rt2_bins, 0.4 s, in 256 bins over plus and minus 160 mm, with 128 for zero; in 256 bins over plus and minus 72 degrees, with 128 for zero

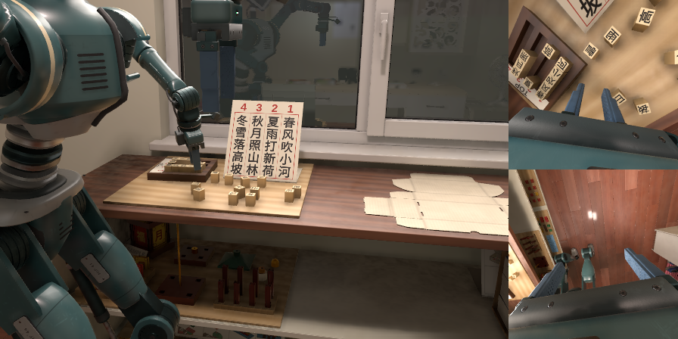R 401 -262 391, 0 0 -100, 0 -100 0, 110. L 185 454 89, 3 28 -96, 46 -86 -24, 33. Base. Camera 523 -895 478, -11 95 -28, 99 12 0

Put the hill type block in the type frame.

0 128 128 128 128 128 128 0 136 92 114 102 132 80 179 128 128 128
